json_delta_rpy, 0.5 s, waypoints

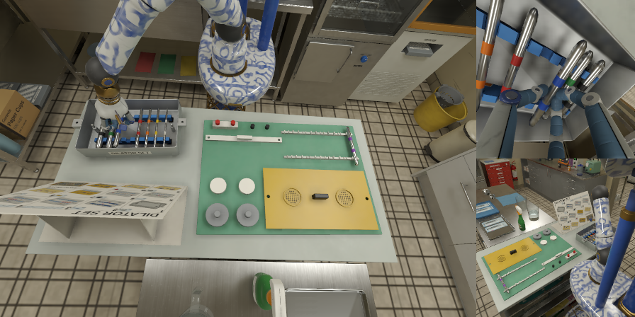R 389 -390 55, 2 -26 -96, 7 -96 26, 8, tips 0 -22 147, 7 4 143, -4 4 145. Base. Camera 811 1 732, -42 7 -91, -2 100 8

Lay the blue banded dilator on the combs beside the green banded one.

{"arm": {"position": {"x": -1.2, "y": -0.4, "z": -19.0}, "grip": 0.00, "thumb": {"thumb_x": 0.0, "thumb_y": 14.1, "thumb_z": -6.1}, "index": {"index_x": -9.6, "index_y": -5.9, "index_z": -6.5}, "middle": {"middle_x": 12.3, "middle_y": -9.4, "middle_z": -9.6}}, "base": {"forward": 0.1, "left": 0.1, "turn_left": 0.0}}
